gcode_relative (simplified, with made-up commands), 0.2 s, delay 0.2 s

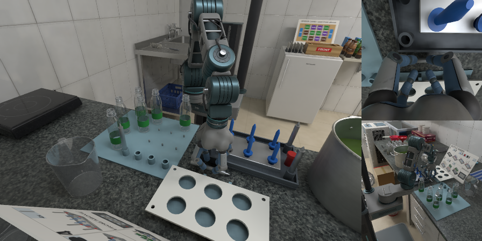R 547 160 41, 0 0 -100, 72 69 0, 36, tips 0 -28 157, 28 0 158, 0 27 158, -28 0 158. Base. Camera 978 228 484, -77 -32 -55, -39 92 1

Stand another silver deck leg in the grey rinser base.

G91 G1 X0.2 Y-0.6 Z-5.1 A0.0 B0.0 C0.0 S36.4
